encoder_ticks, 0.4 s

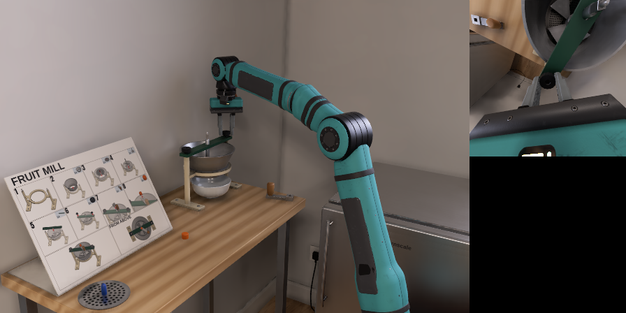R joints 44 17 66 0 97 29, 604 -527 203, 0 0 -100, 95 30 0, 28. Camera 319 1207 689, 14 -94 -31, -99 -15 1
2550,2239,2798,2047,3154,2373,28

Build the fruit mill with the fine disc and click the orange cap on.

2551,2239,2797,2049,3154,3022,18
